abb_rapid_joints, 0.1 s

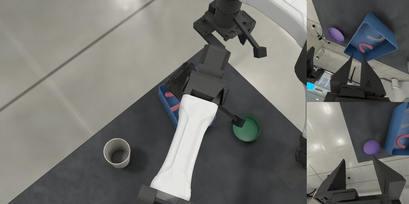R joints 1 28 71 84 91 0, 399 -296 915, -6 -2 -100, -1 100 -2, 75. L joints 57 43 53 62 109 65, 359 -132 897, 47 -13 -88, -14 97 -22, 26. Camera 155 159 1752, 28 -22 -93, -61 -79 0
T_ROB_R: MoveAbsJ [1.1,28.4,71.0,84.0,91.0,0.3], vmax, fine, tool0;
T_ROB_R: g_MoveTo 75.0;
T_ROB_L: MoveAbsJ [57.3,42.6,53.4,61.8,108.8,64.8], vmax, fine, tool0;
T_ROB_L: g_MoveTo 26.0;

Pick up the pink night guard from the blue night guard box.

T_ROB_L: MoveAbsJ [57.4,43.4,53.3,60.7,109.1,64.9], vmax, fine, tool0;
